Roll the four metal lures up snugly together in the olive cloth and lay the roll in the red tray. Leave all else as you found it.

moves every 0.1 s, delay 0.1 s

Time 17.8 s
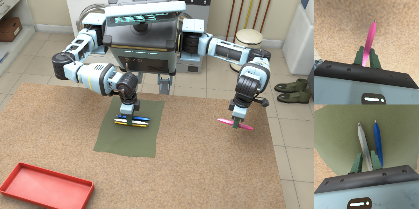C545 R468744469500600500515500599026e398693502 L575736454500600500464500407019e611701520

R482471501e486483506 L444498513500497500500e489495484
R464479501 L435498514500496500500
R448490501500500500514 L432499515500496500500
R439497501 L432500516500496500500
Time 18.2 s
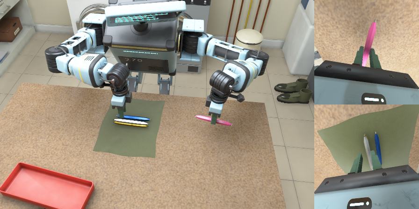C545 R454735469500600500515500599034e386689507 L549736460500600500469500405019e604699512

R439498502e453503523 L432498515500496500500e468494469
R439497502e456502526 L433498515501496500500e465492470
R439497502e459503527 L433499515500496500500e459493469
R442498502e464504527 L432500515500496501500e455492471
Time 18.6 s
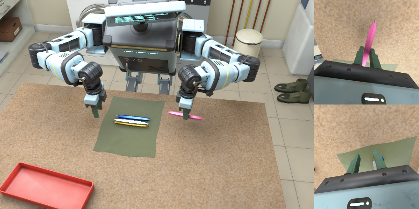C545 R427734470500600499515500599040e367691517 L519735467501600500475500403019e589697498

R448499502e470505525 L432499515500496501500
R461498501e479503519 L433498515500496501500
R474499500e488501512 L433499515500496500500
R488499500 L434499514500496500500
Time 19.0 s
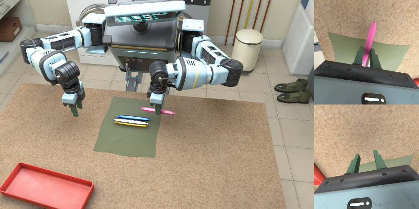C545 R409733470500600500515500599040e357692526 L490735474501600500480500402019e566693488

R496500500500500500500 L438501514500496500500
L454510510
L472521506500499501500
L488525502500499501500
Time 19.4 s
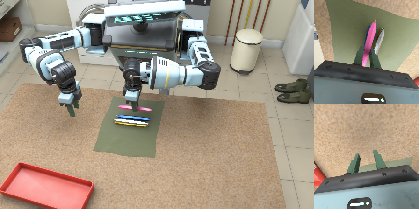C545 R408733470500600500515500599040e356692526 L469740479501600500484500401019e547695484

L497523500
L501518500
L501513500
L500506500
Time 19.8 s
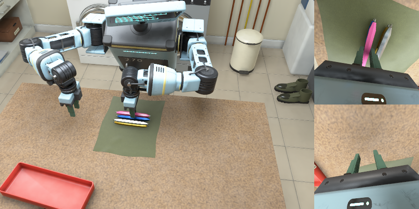C545 R408733470500600500515500599040e356692526 L469748479500600500485500401019e546699484

L500502500500500500510
L500500500500500500507
hold
hold
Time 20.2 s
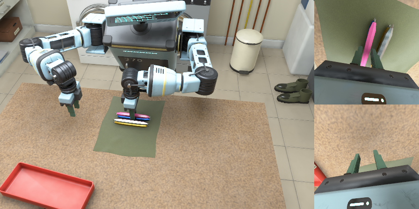C545 R408733470500600500515500599040e356692526 L469749479500600500485500401026e546700484

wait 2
L500493500e502492501
L500486499
L500481496
L499482493
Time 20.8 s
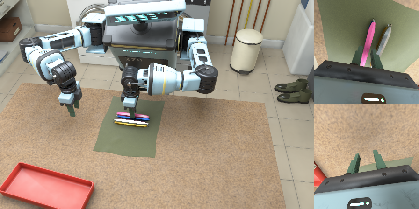C545 R408733470500600500515500599040e356692526 L469745478500600500485500401026e546696484

L498486489
L499493488500500500540
L499498493500500500540
L499500497500500500540
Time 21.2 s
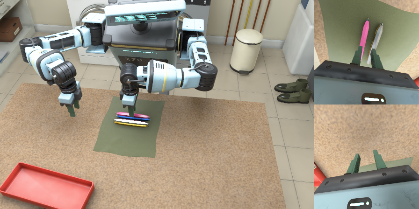C545 R408733470500600500515500599040e356692526 L468740474500600500485500401032e545695484

L500500500500500500540
L500500500500500500538
hold
L500500500
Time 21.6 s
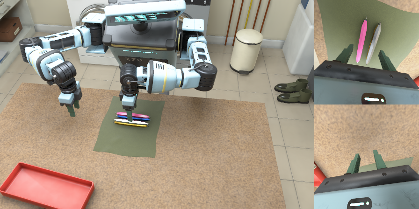C545 R408733470500600500515500599040e356692526 L468740474500600500485500401090e545695484

hold
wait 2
L500506500
L500512500
L500516500
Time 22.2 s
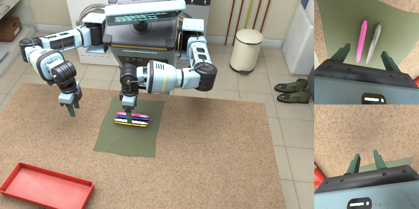C545 R408733470500600500515500599040e356692526 L468741474500600500485500401092e545696484

L500516499
L500516500
L499515500
L499515500
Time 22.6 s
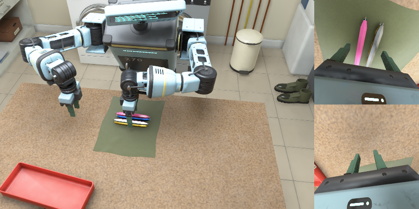C545 R408733470500600500515500599040e356692526 L468748474500600500485500401092e545700484

L500514500
L500508499
hold
L500500500
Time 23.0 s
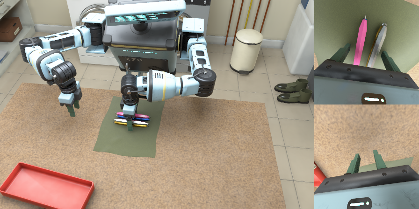C545 R408733470500600500515500599040e356692526 L468753473500600500485500401092e545702484

L500500501500500501460
L500500500500500501460
L500500500500500500460
L500500500500500500462
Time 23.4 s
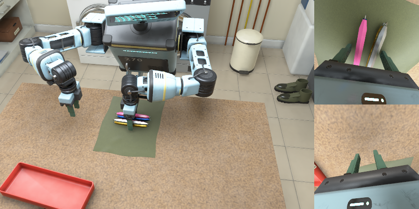C545 R408733470500600500515500599040e356692526 L468753473499600500485500401071e546702484

hold
hold
L500500500500500500511
hold
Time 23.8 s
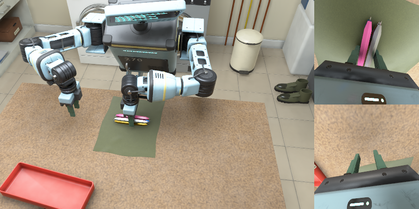C545 R408733470500600500515500599040e356692526 L468753474499600500485500401040e546702484

hold
hold
hold
hold
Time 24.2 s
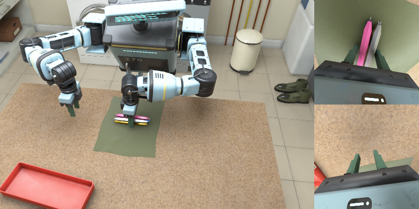C545 R408733470500600500515500599040e356692526 L468753473499600500485500401051e546702484

L500489500e499490500
R502500501500499500500 L501477501500501500500
R508501508500492500500 L504470505500506500500
R516502517500483500500 L509470510500514500500
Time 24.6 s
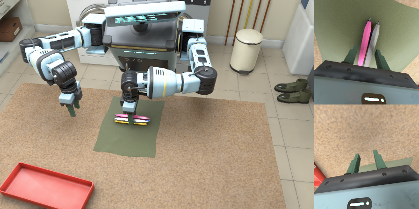C545 R410733471500600500510500599040e357692526 L468745474499600500481500402051e546697484

R525504526500473500500 L517482518500525500500
R532505533500465500500e502500498 L523494524500534500500
R536505536501461500500e506499494 L525500527500538499500
R536505537501461500500e509500491 L525500527500538499500
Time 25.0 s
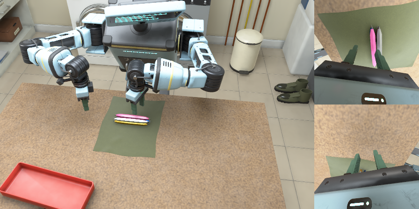C545 R423735485500600500463500593040e357693525 L477740484500600500440499420051e555696485

R536506537501461500500e511502488 L525500527500538500500
R536506537501461499500e514500487 L525500527500539500500
R536505537500462499500 L525501528501539500500
R535506537500462500500 L525501528501538499489e521502506
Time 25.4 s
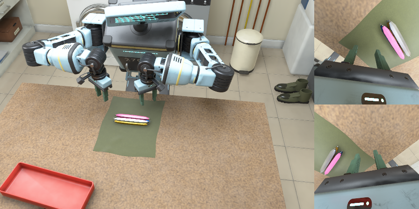C545 R438737501500600499418500557040e363693520 L488740496499600500406499467051e565699487

R532510534501465500500 L524505526500536499500
R528515528501470500500 L521511523500533500500
R518519518500481499500 L514517516501522500500
R508520508500492499500 L506519507501510500500
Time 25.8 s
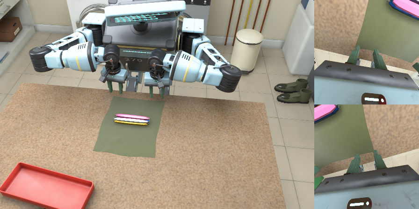C545 R450744513500600500401500517040e372696513 L497744505499600499401499512040e572702489

R501513502 L501513502
L500504500500501499500
hold
L500500500500500500500
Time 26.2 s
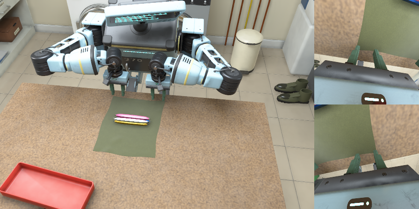C545 R450747513500600500401500515040e372698512 L497747506500600500401500515040e573704489

R500501500 L500501501
R500507501 L499507504
R501514502 L499514507
R500515502 L499515506
